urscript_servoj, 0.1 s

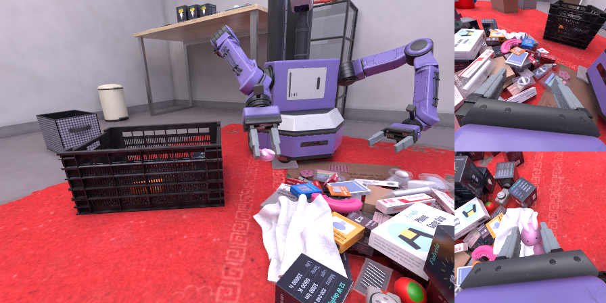R joints 135 37 17 85 106 27 26, 690 -378 263, 64 -3 -77, -5 -100 -1, 41. L joints 121 46 18 105 56 -50 46, 492 144 176, 18 -91 -36, -98 -17 -7, 94. Torso joints 5. Camera 1198 -544 461, -93 12 -34, 14 99 -4
servoj([2.3638, 0.6396, 0.2920, 1.4755, 1.8468, 0.4675, 0.4486]) # right
rq_move(143) # right
servoj([2.1131, 0.7976, 0.3156, 1.8335, 0.9743, -0.8731, 0.8087]) # left
rq_move(0) # left
set_torso([0.005])

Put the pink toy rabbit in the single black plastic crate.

servoj([2.4946, 0.6867, 0.1508, 1.5290, 1.8051, 0.5028, 0.5430]) # right
rq_move(179) # right
servoj([2.1163, 0.7976, 0.3143, 1.8351, 0.9735, -0.8718, 0.8100]) # left
